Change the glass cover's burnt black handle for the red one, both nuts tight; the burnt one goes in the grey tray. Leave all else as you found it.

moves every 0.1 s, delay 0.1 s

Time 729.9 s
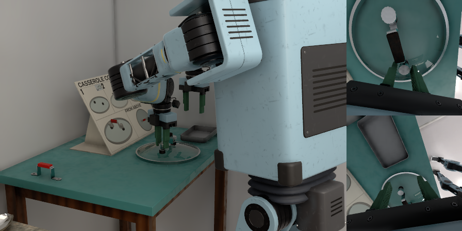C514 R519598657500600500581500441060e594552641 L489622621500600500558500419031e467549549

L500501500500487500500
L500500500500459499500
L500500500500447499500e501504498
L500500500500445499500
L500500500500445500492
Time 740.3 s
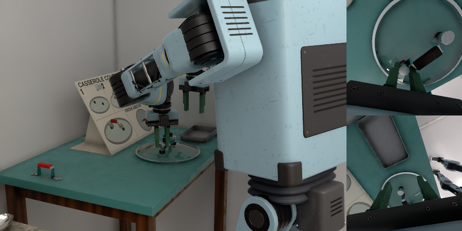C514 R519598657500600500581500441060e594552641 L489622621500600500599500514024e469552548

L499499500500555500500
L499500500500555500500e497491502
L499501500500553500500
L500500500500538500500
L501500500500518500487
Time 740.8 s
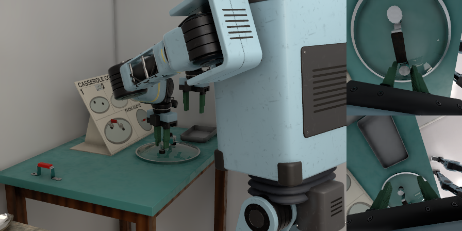C514 R519598657500600500581500441060e594552641 L489622621500600500564500423031e467549549

L500500500500487500500
L500499500500459500500
L500500500500446500500e501504498
L500500500500444500500
L500500500500445499492
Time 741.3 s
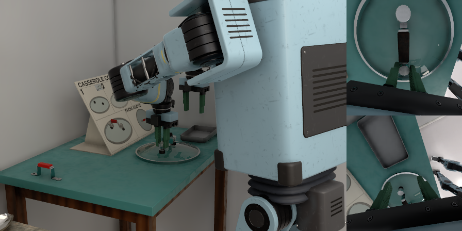C514 R519598657500600500581500441060e594552641 L489622621500600500586500449023e468550549

L500500500500448499500
L501500499500461499500
L501499499500481499510
L501499500500513500508
L500500500500541500500e497492502
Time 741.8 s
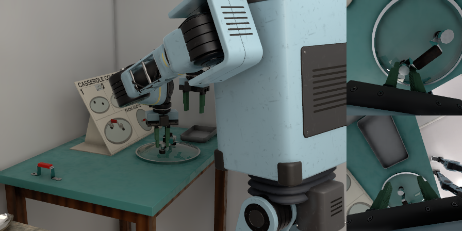C514 R519598657500600500581500441060e594552641 L489622621500600500597500523030e469553548

L500501500500554500500
L499500500500555500500
L500500500500555500500
L500500500500553501500e498492502
L500500500501539500500
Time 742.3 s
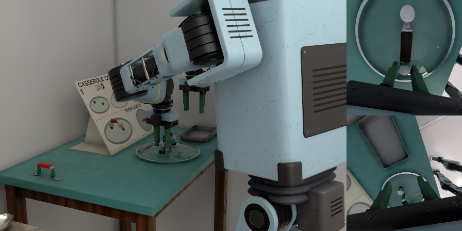C514 R519598657500600500581500441060e594552641 L489622621500600500577500437031e468550549

L500499500500518500487
L500501500500486500500
L500500501500459500500
L500500501500447499500
L500500500500444500492e501504499
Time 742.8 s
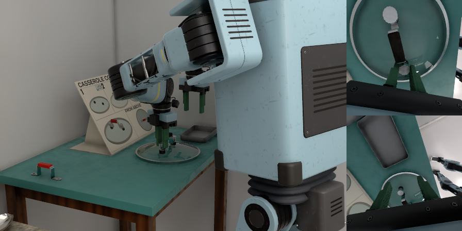C514 R519598657500600500581500441060e594552641 L489622621500600500573500432023e467549549

L500500500500444500500
L500500500500447499500
L500500500500462499500
L500500500500482499510
L500500500500513500508
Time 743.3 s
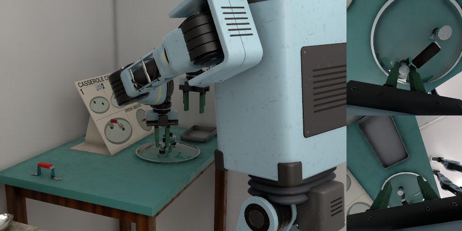C514 R520598657500600500581500441060e594552641 L489622621500600500598500519023e468552548

L500500500500541500500
L501500500500553500500e497491503
L500500500500555500500
L500500500500556500500
L500500500500553500500
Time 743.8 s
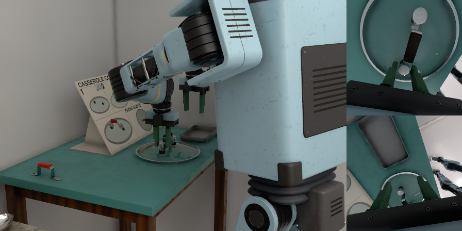C514 R520598657500600500581500441060e595552641 L489622621500600500589500454031e468550549

L500500501501538501500
L500500500500518500487
L500500499500487500500e500499500
L500500500500459500500
L500500500500447499500
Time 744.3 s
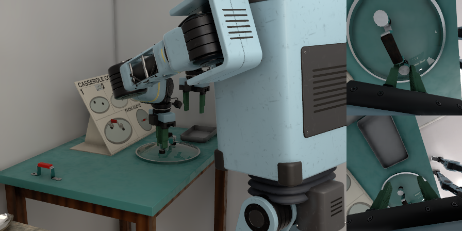C514 R520598657500600500581500441060e595552641 L489622621500600500559500419024e467548549

L500500500500445499500
L500500500500445499492e501505499
L500500500499447500500
L500500500499461500500
L500500500500478500500
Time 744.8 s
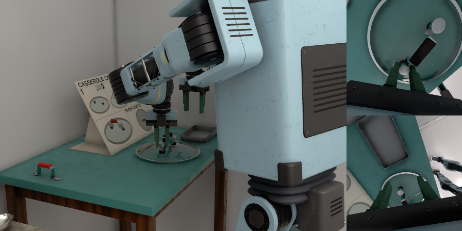C514 R519598657500600500581500441060e594552641 L489622621500600500600500507023e468552548

L500499500501490500500
hold
L500500500
hold
L500500500499500500490
L500498500
